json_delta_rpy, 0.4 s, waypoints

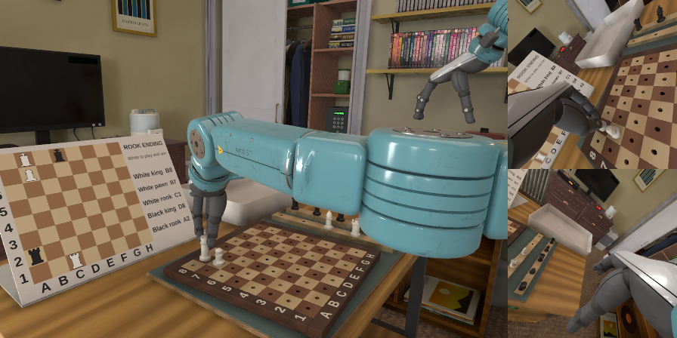R 492 -4 276, 0 0 -100, 100 -5 0, 96, tips 15 -12 123, 21 106 124, 4 106 125. L 607 516 65, 2 0 -100, -98 21 -2, 1, tips 15 -39 124, 20 -50 123, 4 -60 124. Base. Camera 76 791 325, 80 -56 -22, -57 -82 2

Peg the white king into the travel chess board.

{"right": {"position": {"x": 1.0, "y": 1.1, "z": -0.4}, "rotation": {"roll": -0.1, "pitch": 0.1, "yaw": 0.0}}, "left": {"position": {"x": -1.0, "y": 1.9, "z": -5.0}, "rotation": {"roll": 0.0, "pitch": 1.0, "yaw": 0.0}, "grip": 0.03, "thumb": {"thumb_x": -0.4, "thumb_y": 1.3, "thumb_z": 0.0}, "index": {"index_x": -0.3, "index_y": -0.6, "index_z": 0.4}, "middle": {"middle_x": -0.4, "middle_y": -0.7, "middle_z": 0.0}}, "base": {"forward": -0.1, "left": 0.1, "turn_left": 0.0}}
